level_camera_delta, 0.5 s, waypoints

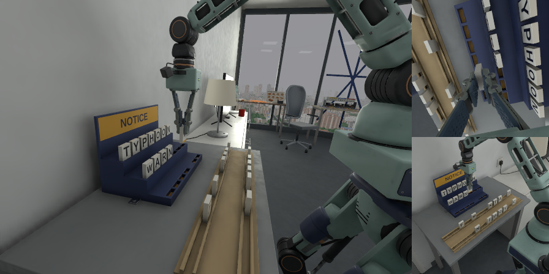R -66 142 588, 1 100 -1, -97 2 23, 11. Base. Camera 312, 2 28 96, 100 -6 0

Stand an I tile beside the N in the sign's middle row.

R462513550500500501489 B500500500
